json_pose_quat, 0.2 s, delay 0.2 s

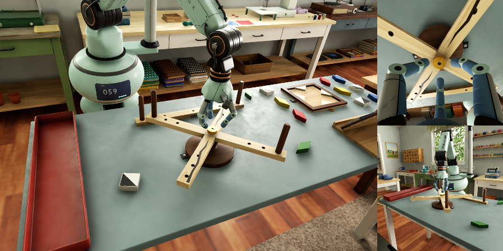R 511 243 907, 0 0 -100, -68 -73 0, 50, tips 0 -33 146, 29 16 146, -28 17 147. Base. Camera 1099 -121 1371, -74 35 -58, 39 92 6
{"arm": {"position": [0.511, 0.243, 0.907], "rotation": [0.002, 0.930, -0.367, -0.001], "gripper": 0.050, "thumb": [0.000, -0.033, 0.146], "index": [0.029, 0.016, 0.146], "middle": [-0.028, 0.017, 0.147]}, "base": [0.000, 0.000, 0.000]}

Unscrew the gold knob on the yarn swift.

{"arm": {"position": [0.510, 0.243, 0.900], "rotation": [0.001, 0.931, -0.366, -0.001], "gripper": 0.045, "thumb": [0.000, -0.031, 0.146], "index": [0.025, 0.015, 0.145], "middle": [-0.024, 0.014, 0.146]}}
